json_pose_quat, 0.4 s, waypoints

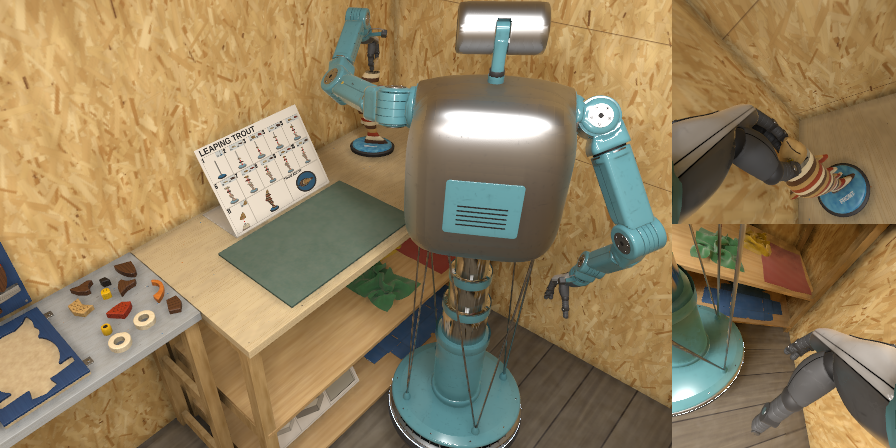R 100 -281 638, -28 3 -96, 91 34 -25, 96, tips 15 -12 123, 21 106 124, 4 106 125. L 622 403 1193, -1 -7 -100, -100 2 0, 25, tips 15 -26 124, 21 -66 125, 4 -66 125. Base. Camera -1265 53 1950, 77 21 -61, 23 -97 -5
{"right": {"position": [0.100, -0.281, 0.638], "rotation": [0.125, -0.569, -0.810, 0.066], "gripper": 0.096, "thumb": [0.015, -0.012, 0.123], "index": [0.021, 0.106, 0.124], "middle": [0.004, 0.106, 0.125]}, "left": {"position": [0.622, 0.403, 1.193], "rotation": [0.025, 0.699, -0.715, 0.021], "gripper": 0.025, "thumb": [0.015, -0.026, 0.124], "index": [0.021, -0.066, 0.125], "middle": [0.004, -0.066, 0.125]}, "base": [0.000, 0.000, 0.000]}

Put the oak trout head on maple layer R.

{"left": {"position": [0.622, 0.403, 1.184], "gripper": 0.011, "thumb": [0.015, -0.033, 0.123], "index": [0.021, -0.061, 0.124], "middle": [0.004, -0.064, 0.125]}}
